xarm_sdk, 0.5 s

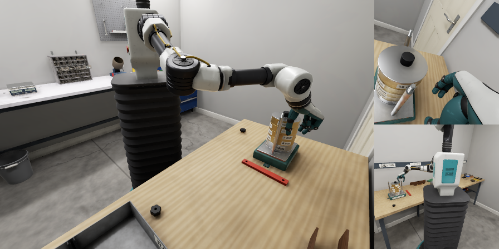R 452 -576 190, 3 10 -99, 100 -4 2, 45, tips 15 17 124, 23 77 125, 6 77 125, -10 40 66, -21 39 59. Base. Camera -82 -977 484, 25 86 -45, 96 -28 0
arm.set_servo_cartesian([452.2, -576.4, 189.9, 178.6, -5.6, 87.7])
arm.set_gripper_position(402)
arm.move_thumb(14.9, 16.6, 124.3)
arm.move_index(23.4, 76.8, 125.2)
arm.move_middle(5.9, 77.2, 124.8)
arm.move_ring(-10.0, 40.1, 65.8)
arm.move_little(-21.1, 38.8, 59.2)
base.move(0.0, 0.0, 0.0)

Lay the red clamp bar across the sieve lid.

arm.set_servo_cartesian([382.2, -573.2, 95.4, 179.4, -1.5, 109.1])
arm.set_gripper_position(403)
arm.move_thumb(14.9, 16.7, 124.3)
arm.move_index(23.4, 76.9, 125.1)
arm.move_ring(-10.1, 40.1, 65.9)
arm.move_little(-20.7, 38.9, 59.3)
base.move(-0.3, 0.0, 0.0)
